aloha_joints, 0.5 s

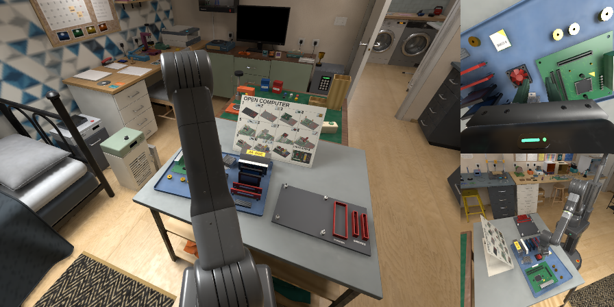R joints -14 52 78 0 50 49, 610 73 84, -1 -1 -100, 56 83 -1, 33. Torso joints 474. Base. Camera -83 -2 744, 76 -2 -65, -3 -100 0
[-0.251, 0.907, 1.363, -0.005, 0.877, 0.850, 0.30, 0.474, 0.000, 0.000, 0.000]

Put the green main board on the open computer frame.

[-0.385, 1.100, 0.942, -0.001, 1.102, 0.774, 0.30, 0.474, 0.000, 0.000, 0.000]
